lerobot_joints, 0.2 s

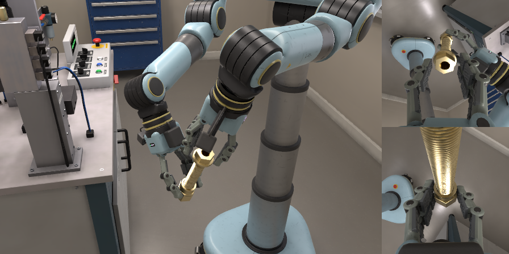R joints 36 -10 45 23 -73 -79, 570 -20 965, 9 51 -85, 98 -19 -1, 36. L joints 49 -12 48 14 -100 -159, 583 35 1094, -11 -37 -92, 17 -92 34, 45. Torso joints 692. Camera 1023 301 1471, -70 -48 -53, -56 83 0
{"right_j1.pos": 35.6, "right_j2.pos": -10.2, "right_j3.pos": 45.2, "right_j4.pos": 22.9, "right_j5.pos": -73.4, "right_j6.pos": -78.5, "right_grip.pos": 34, "left_j1.pos": 48.5, "left_j2.pos": -12.3, "left_j3.pos": 48.3, "left_j4.pos": 14.3, "left_j5.pos": -99.8, "left_j6.pos": -159.4, "left_grip.pos": 44, "t1.pos": 691.8}

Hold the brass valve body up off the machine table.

{"right_j1.pos": 35.4, "right_j2.pos": -10.1, "right_j3.pos": 45.9, "right_j4.pos": 23.2, "right_j5.pos": -73.8, "right_j6.pos": -78.5, "right_grip.pos": 0, "left_j1.pos": 48.4, "left_j2.pos": -12.3, "left_j3.pos": 48.3, "left_j4.pos": 14.4, "left_j5.pos": -99.7, "left_j6.pos": -135.1, "left_grip.pos": 44, "t1.pos": 691.9}
